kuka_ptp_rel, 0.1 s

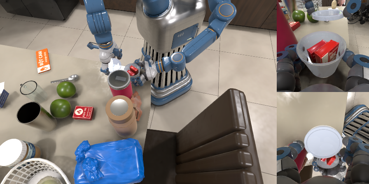R joints 106 24 62 117 -49 47 -145, 242 -507 107, 0 1 -100, -64 77 1, 77, tips 0 -51 116, 15 49 117, -15 50 117. L joints -8 114 62 65 -21 30 -3, 298 -425 35, -41 -88 -25, -91 42 0, 68, tips 0 45 116, 16 -46 117, -15 -45 117. Torso joints 117. Camera 732 -619 682, -44 21 -87, 50 86 -4

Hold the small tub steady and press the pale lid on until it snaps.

R: PTP_REL {A1 -3.22, A2 0.31, A3 -0.76, A4 0.29, A5 -0.84, A6 0.36, A7 3.20}
R: GRIP(62.4)
L: GRIP(53.1)
